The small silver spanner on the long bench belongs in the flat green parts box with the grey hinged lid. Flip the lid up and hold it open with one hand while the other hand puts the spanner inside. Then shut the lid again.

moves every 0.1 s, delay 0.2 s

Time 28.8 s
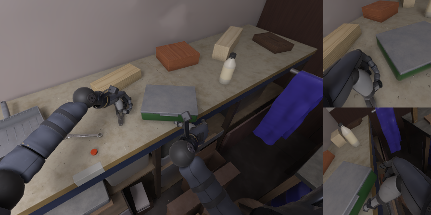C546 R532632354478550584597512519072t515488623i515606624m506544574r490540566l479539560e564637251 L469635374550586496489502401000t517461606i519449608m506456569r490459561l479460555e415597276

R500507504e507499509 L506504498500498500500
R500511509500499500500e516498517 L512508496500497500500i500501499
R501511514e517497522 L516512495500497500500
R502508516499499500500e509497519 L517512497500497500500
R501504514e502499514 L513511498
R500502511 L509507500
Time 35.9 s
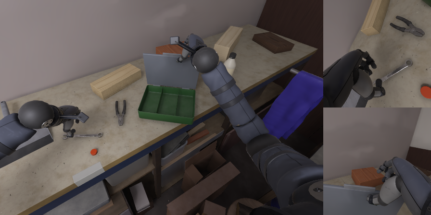C546 R523583406465571561536450578043t515508624i515587625m506544574r490540566l479539559e577610310 L420628344488599500504500400018t517476606i517431608m506456574r490460566l478461559e382586252

hold
R500502500t500504500i500496500 L500502500
R498503499t500512500i500489500 L500509501
R496504498t500512500i500488500 L500516501500501500500
R495504497t500510500i500488500 L500523501t500498499i500503499m500500498r500500499l501500499
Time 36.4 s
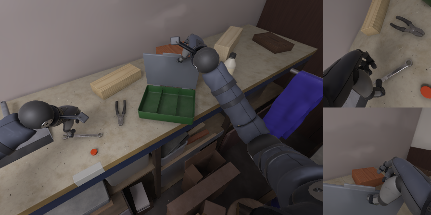C546 R523583406464571561536450579036t515512624i515582626m506544574r490540566l479539559e578610309 L420629344488599500504500400018t517476606i517431608m506456574r490460566l478461559e382587252

R495505497t500509500i500487500 L500526501500501500500t500500501i500501500m499500500r500500501l501500500
R496505497t501508500i501487500 L500525501t500498500i500502500m500500499r500500499l500500499
R496504497t501509500i501487500 L501521501t500500501i500499500m500500501r500500501l500500501
Rt501510500i501493500 L501516501
Rt500505500i500498499 L500511500
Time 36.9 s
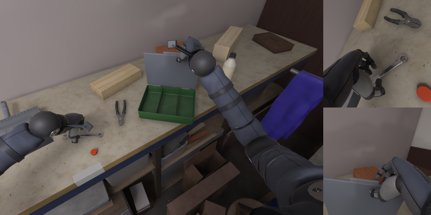C546 R521585404465571561536450579011t515527624i516562626m506544574r490540566l479539559e576612308 L421641345488599499503500400015t517474606i517432608m506456573r490460565l479461559e384591252

Rt500503499i501494498m500500498r500500499l500500499 L500509500
Rt500502499m500500497r500500497l500500498 L500507500
Ri501494499m500500497l500500497 L500504500
Ri500497500m500500497r500500497 Li500500501
Rt500503499m500500497l500501498 Lt501500500
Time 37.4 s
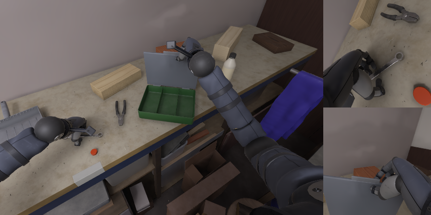C546 R521585404464571561536450579003t515532624i516555625m506544572r490540564l479539557e576612308 L421645345488599500503500400016t517475607i517431607m506456574r490460566l479461560e385593252

Rr500501498 Lt501500499
Rt500504499i500497499
Rm500500499
Lt500496500i500504501
hold
Rl501500499 Lt500496500i501505500
Lt500497500i501505500
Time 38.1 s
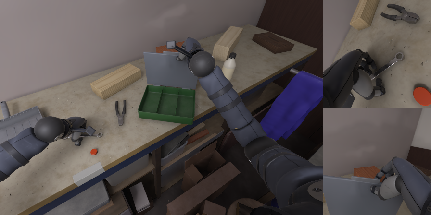C546 R521585404464571561536450579002t515532624i516555625m506544568r490541561l478540556e576612308 L421645345488599500503501400012t518472606i517434608m506456574r490460566l479461560e385593251

Li501505500
L500503499t500498500i500504500
Lt500498500i500504500
Lt500497500i500504501
Lt500496500i500504501
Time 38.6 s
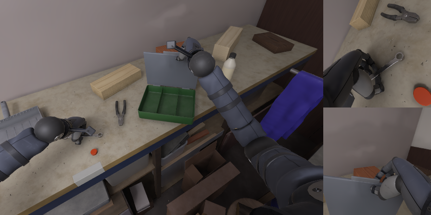C546 R521585404464571561536450579002t515532624i516555625m506544568r490541561l479540555e576612308 L421645345488599500503500400005t518468606i518440607m506456574r490460566l479461560e385593251

Lt500496500i500504501
Lt500500499i500501499
Lt501498498i501503498m500500498r500500498l500499498
Lm500500497r500500497l501500497
Lt500497499m500500497l501500497
L500502499i500504499m500500497r500500497l500500497
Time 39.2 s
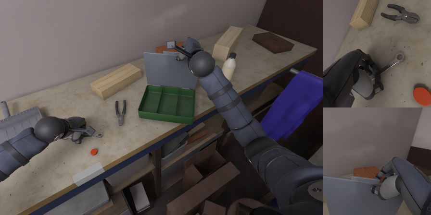C546 R521585404464571561536450579002t515532624i516555625m506544568r490541561l479540555e576612308 L421645345488599500503500400002t518466606i519443607m506456573r490460565l479461559e385593251

Lm500500497r500500497
Lm500500497r500500497l500500498
Lm500500497r500499497l500499498
L500500499
L500498499
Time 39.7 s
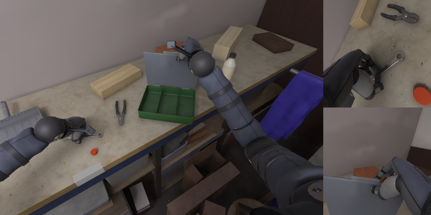C546 R521585404464571561536450579002t515532624i516555625m506544568r490541561l479540555e576612308 L421645345488599500503500400002t518466606i518443608m506456568r491460561l479461555e385593251

L500494500t500496499i501505498m500499499r499499499l500499499
L499491501
L500490500
L500488500t500495497i501505497m500500499
L500485500t500494497m500500498r500499499l500500499
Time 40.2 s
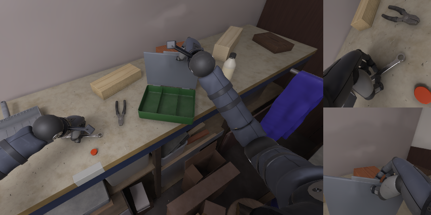C546 R521585404464571561536450579002t515532624i516555625m506544568r490541561l479540555e576612308 L421642345488599500503500400002t518466607i519443608m506455566r490458558l478459553e384591252

L500484500
Rt501503500i501496499 L500490500m500500498r500499498l500499499
hold
hold
hold
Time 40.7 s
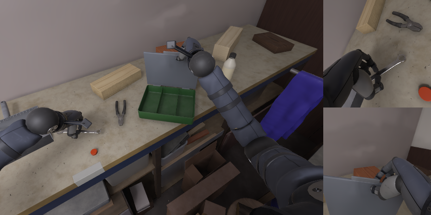C546 R521585404464571561536450579002t515532624i516555625m506544568r490541561l479540555e576612308 L421635345488599500503500400002t518466607i519443608m506455563r490457557l478458552e383589252

L502496501500501500500
L505491502501503501500
L510489506502507502500
L516490509503510503500
L521491512504513504500
L524492513504515505500
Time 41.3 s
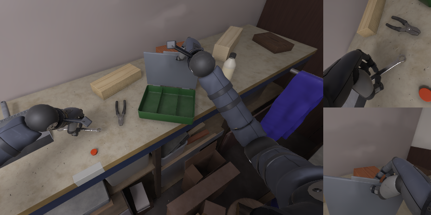C546 R521585404464571561536450579002t516532624i517555625m506544568r490541561l479540555e576612308 L424631347486599503496502400002t518466607i519443608m506455563r490457557l478458552e384587255

L525493514504516505500
L525492514505517505500
L526493514505517504500e505488514
L525493514505517504500e503478516
L525492514506517505500e504473518
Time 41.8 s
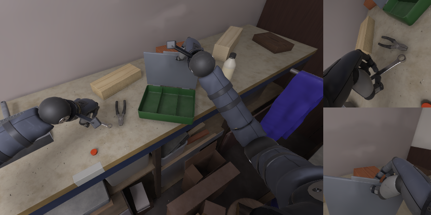C546 R521585404464571561536450579002t516532624i517555625m506544568r490541561l479540555e576612308 L436626354480597516467508406002t518466607i519443608m506455563r490457557l478458552e388584262

L525492514506516505500e505470518
L525492514505516504500e507467519
L524491514505517504500e508466518
L524491514505517504500e511469517
L525492513506516504500e513467517
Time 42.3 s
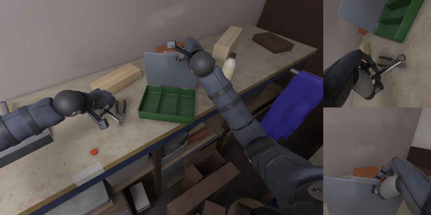C546 R521585404464571561536450579002t516532624i517555625m506544568r490541561l479540555e576612309 L450621363478592531439512422002t518466607i519443608m506455563r490457557l478458552e391568272

Re499501503 L525492513506516504500e517462518
L525493513505517505500e524451519
L525492514506517505500e534441520
L524494514506516504500e545439519
L523494513506516504500e555445518
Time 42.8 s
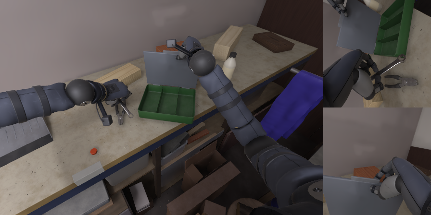C546 R521584404465571561536450579002t516532624i517555625m506544568r490541561l479540555e576611308 L464616371483587547417513446002t518466607i519443608m506455563r490457557l478458552e404546282

L522494514506516505500e559456514
L522496513506516505500e551474511
L523498513506516505500e539491509
L523501513506516505500e528503508
L523504513506516505500e522511508
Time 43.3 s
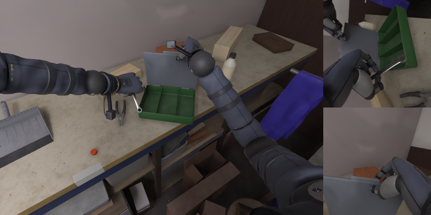C546 R521585404464571561536450579002t516532624i517555625m506544568r490541561l479540555e576612308 L476613379492579560404509475002t518466607i519443608m506455563r490457557l478458552e429530290

L523505513506516504500e517517508
L522506513505515504500e517519507
L517506510505512504500e513517506
L512506507504508503500e507514504
L506504504502504501500
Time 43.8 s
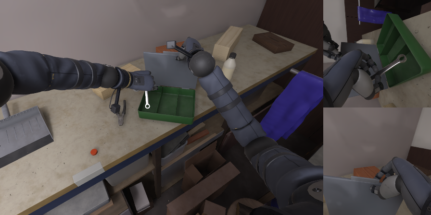C546 R521585404464571561536450579002t516532624i517555625m506544568r490541561l479540555e576612308 L489614387504573569400502504002t518466607i519443608m506455563r490457557l478458552e440539294

hold
hold
hold
L500506500
L499513500500501500500
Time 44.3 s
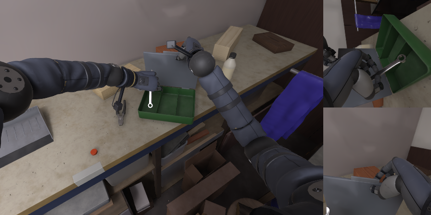C546 R521585404464571561536450579002t516532624i517555625m506544568r490541561l479540555e576612308 L491615388507571570400500510002t518466607i519443608m506455563r490457557l478458552e440542295

L499519499e494514501
L498521499500501500500e492518502
L498521499500501500500e493518501
L498519500e495516500
L499516499
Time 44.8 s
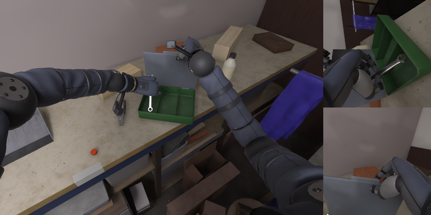C546 R521585404464571561536450579002t516532624i517555625m506544568r490541561l479540555e576612308 L491623388508571570401500511002t518466607i519443608m506455563r490457557l478458552e438551295

L499513500
L500511500
Re499498502 L501510500e498508500
L501509499
L499507500
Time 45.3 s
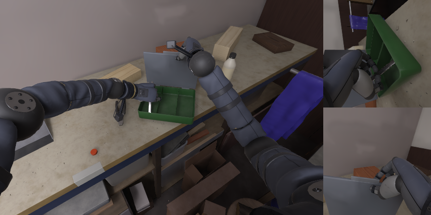C546 R521585404464571561536450579002t516532624i517555625m506544568r490541561l479540555e576612308 L491630388508571570401500511002t518466607i519443608m506455563r490457557l478458552e437558295

L499504500
L500502500
hold
hold
Lt500497499i501503498
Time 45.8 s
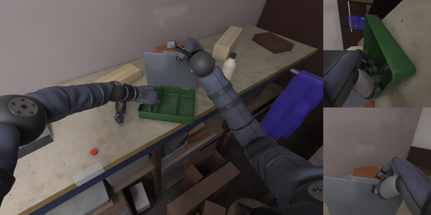C546 R521585404464571561536450579002t516532624i517555625m506544568r490541561l479540555e576612308 L491633388508571570401500511002t518466607i519443608m506455563r490457557l478458552e437560295

Lt500501500i500501500
Lt500502500i500498500
Lt500503500i499497500
Lt500504500i499493500m500501505r500502503l500501501
Lt500502500m500502507r500502504l501503503
Lm500501507r500501503l500501503
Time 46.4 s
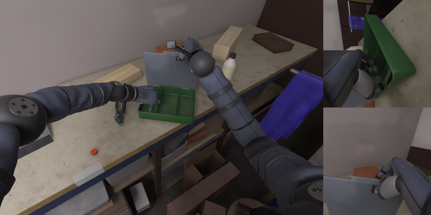C546 R521585404464571561536450579002t516532624i517555625m506544568r490541561l479540555e576612308 L491633388508571570401500511005t518468607i518441608m506456563r490457557l478458552e437560295

Lm500500504r500500502l500500502
Lr500500502l500500502
hold
Lr500500502l501500502
L500499500r500500502
L500496500l501500501
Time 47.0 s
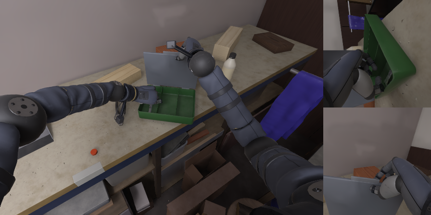C546 R521585404464571561536450579002t516532624i517555625m506544568r490541561l479540555e576612308 L491633388508571570401499511008t518470607i518436608m506457571r490459562l478460556e437560295

L500491501m500500501r500501501l500501501
L500487500m500500502r500500502
L500482500m500500502r500500502l500500501e492484499
L495483497499499499500r500500502l501500502e486483498
L487490491498496498500m500499501
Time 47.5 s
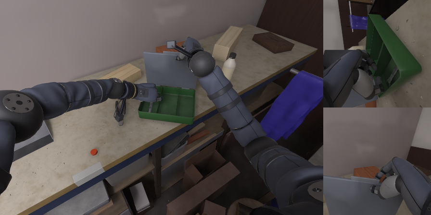C546 R521585404464571561536450579002t516532624i517555625m506544568r490541561l479540555e576612308 L491628388508571570401499511008t518470607i518436608m506457573r490459565l478461558e435555295

L477494484496493497500
L469496477495490496500
L463494472494488495500
L461494468494488494500
L461493467495488493500
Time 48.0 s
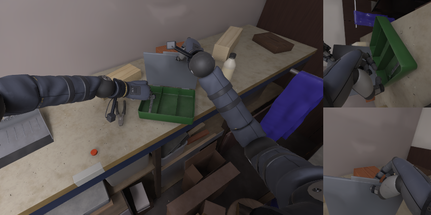C546 R521585404464571561536450579002t516532624i517555625m506544568r490541561l479540555e576612308 L480623380503575566400505499009t518470607i518436608m506456574r490459566l479461560e418545290

L462492466496489493500
L463490465498489493500
L464488464499490493500
L466485464500491493500
L468483464501491494500
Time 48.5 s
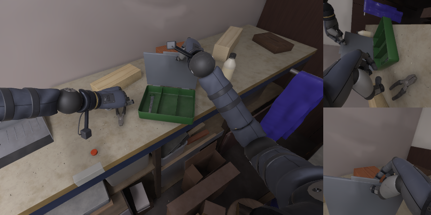C546 R521585404464571561536450579002t516532624i517555625m506544568r490541561l479540555e576612308 L459617361499579562404517477009t518470607i518436608m506456574r490459566l479461560e391543272

L469482464502491494500
L469481464504492495500e466510445
L470481464505492496500
L471483464505492496500
L475485469505493497500
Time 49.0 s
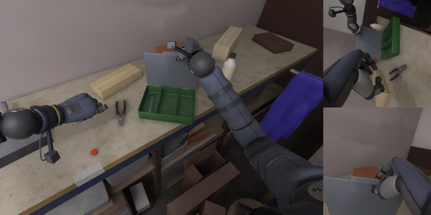C546 R521585404464571561536450579002t516532624i517555625m506544568r490541561l479540555e576612308 L441607342497576565412528463009t518470607i518436608m506456574r490459566l479461560e372548244

L481489476504495498500
L488494485503497499500
L495499494
hold
hold
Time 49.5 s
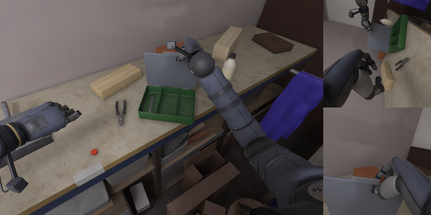C546 R521585404464571561536450579002t516532624i517555625m506544568r490541561l479540555e576612308 L431600329494571570417535457009t518470607i518436608m506456574r490459566l479461560e367552225

hold
hold
R500501497501500499500t500502499i500497499
R500501493502499498500t500501500i500499500
R499502488502499498500t500499500i500501500
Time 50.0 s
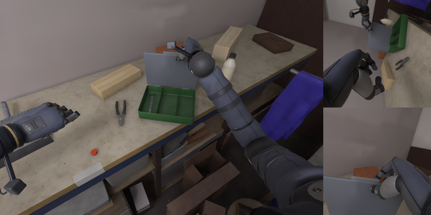C546 R521585404465571561536449579003t516532624i517555625m506544568r490541561l479540555e576612308 L431600329494571570417535457009t518470607i518436608m506456574r490459566l479461560e367552225

R498502483502499498500t500498500i500502500
R497504477502498497500t500497500i500504500
R495506473503498497500t500496500i499505500e511506490
R494509470503498497500t500497500i499508500m500500502r500500502l500500502
R494511468503498496500t499500500i499507500m500499503r500499503l500499503
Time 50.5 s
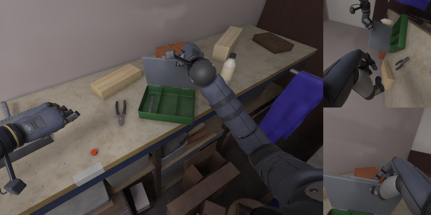C546 R519586394466569564531444577008t516528625i516558625m506544568r490541561l479540555e580615303 L431600329494571570417535457009t518470607i518436608m506456574r490459566l479461560e367552225

R494515467503497496500m500499504l500499504
R494520468503497496500r500500502
R494526470503497496500t500501500m500500502r500500502
R494529473503498497500m500501502l500500501
R495532476503498497500e510509473
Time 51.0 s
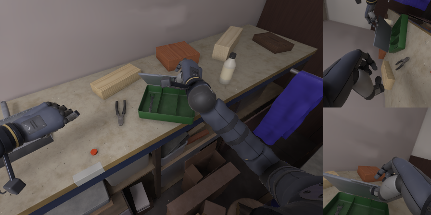C546 R516595377468568566523438575011t515528625i516565625m506543573r491540565l479539559e586621291 L431600329494571570417535457009t518470607i518436608m506456574r490459566l479461560e367551225

R495534479503497496500m500500501e511506474
R496534483503497496500e510505475
R497534486503498496500e507506477
R498532489503498497500e505505479
R498530490503498497500e504504481
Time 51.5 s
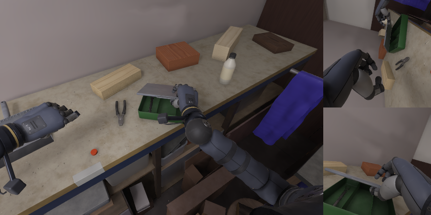C546 R514612366470566569515432572012t515528625i515565625m506543574r491540565l479539560e590626276 L431600329494571570417535457009t518470607i518436608m506456574r490459566l479461560e367552225

R498526491503498497500e503502485
R498523492502498498500
R499519495502499498500
R499516498501499498500t501501499
R500514500
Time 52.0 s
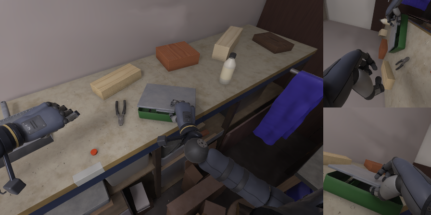C546 R513625362471564571509428569012t515528625i515565625m506543574r491540565l479539560e591628266 L431600329494571570417535457009t518470607i518436608m506456574r490459566l479461560e366551225

R500513500
R500512500
R500513500t499499501
R500514500
R501515501i500496499
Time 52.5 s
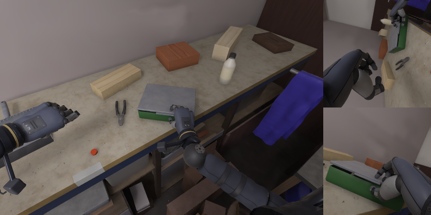C546 R513630362471564571508427568012t515529624i515568626m506543574r491540565l479539560e590629264 L431600329494571570417535457009t518470607i518436608m506456574r490459566l479461560e367552226

R501515503
R501514503i499493499
R501516503i499491499
R501517504i500489499
R501518505i500486498
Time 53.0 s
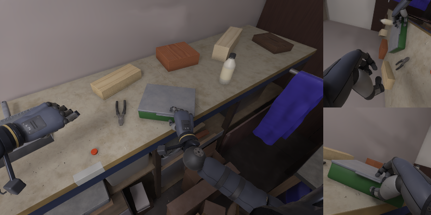C546 R513632362470562572508426567015t515528625i515573626m506543574r491540565l479539560e590629263 L431599329494571570417535457009t518470607i518436608m506456574r490459566l479461560e367552226

R502519505i501484498
Ri501482497e502499504
R502518506i502480496
Ri502478496
Ri502476495
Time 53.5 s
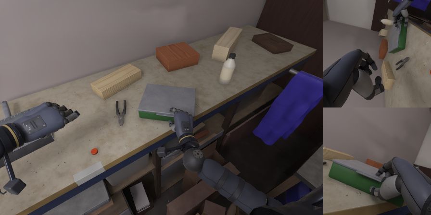C546 R513632362470561573508425566016t515528625i514575627m506543574r491540565l479539560e590629263 L431599329494571571417535457009t518470607i518436608m506456574r490459566l479461560e367552227

R502517506i502475494
R502511505i503474494
R502504505t500495500i503478494
R502499504t500487500i502488496
R501497502t501480499i501501498
R500498499t500475499i499517501
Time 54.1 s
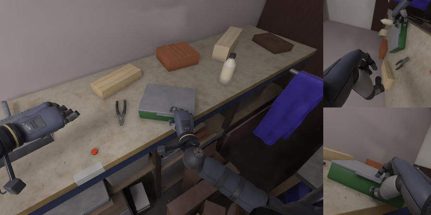C546 R513631362471563572508426567015t515525625i515568625m506543574r491540565l479539560e590629264 L431600329494571570417535457009t518470607i518436608m506456574r490459566l479461560e367551225

R500497497t500475499i498532502 L500501499
R499498494t500480499i500532500
R499498491t500501501i501502500
R500497490t500513500i501491499 L500502500
R502495491499499500500t500502500i500502499e509495502
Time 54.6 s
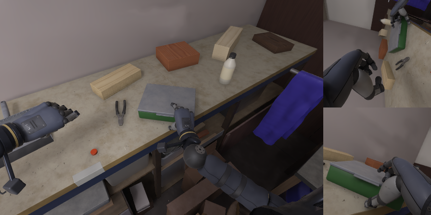C546 R513629360471564571508428569066t515490624i514599626m506543574r491540565l479539560e591629263 L431599329494571570417535457009t518470607i518436608m506456574r490459566l479461560e367551225

R508492494496498500500t500489498i500517498
R515488498493496501500
R522486504489494501500
R527485510487493501500
R530486515487492501500e547447531
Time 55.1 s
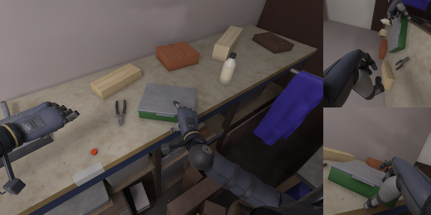C546 R517624357467569564506434575070t515489623i515605624m506543574r491540565l479539560e602621267 L431599329494571570417535457009t518470607i518436608m506456574r490459566l479461560e367551225

R531488518487492501500
R531492521486492501500
R531496524486492501500
R528502528487492502500
R524506530488493502500
